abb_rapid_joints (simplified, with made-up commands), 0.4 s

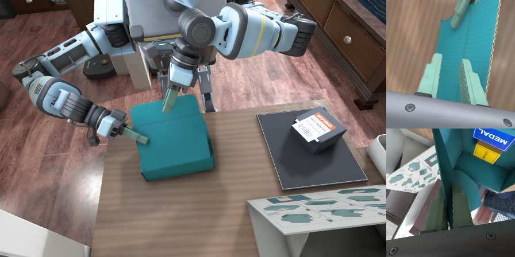R joints 112 64 -73 113 113 -37 -74, 560 -159 150, 36 82 -44, -78 1 -62, 7. L joints 140 14 -74 90 -87 78 -16, 540 -70 257, 27 -46 -85, -95 2 -31, 24. Torso joints 254. Base. Camera 965 -24 708, -60 2 -80, 13 99 -7
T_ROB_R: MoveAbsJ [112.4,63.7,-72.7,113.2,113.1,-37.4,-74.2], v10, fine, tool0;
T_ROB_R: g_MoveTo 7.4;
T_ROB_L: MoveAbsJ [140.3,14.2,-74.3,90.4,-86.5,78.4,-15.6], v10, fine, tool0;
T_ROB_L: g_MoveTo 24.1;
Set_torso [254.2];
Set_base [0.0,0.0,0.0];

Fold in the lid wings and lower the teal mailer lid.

T_ROB_R: MoveAbsJ [111.7,63.6,-72.6,113.1,114.1,-37.0,-74.6], v10, fine, tool0;
T_ROB_R: g_MoveTo 1.2;
T_ROB_L: MoveAbsJ [142.9,5.9,-76.7,83.4,-85.5,79.7,-12.4], v150, fine, tool0;
Set_base [0.0,-0.1,0.0];
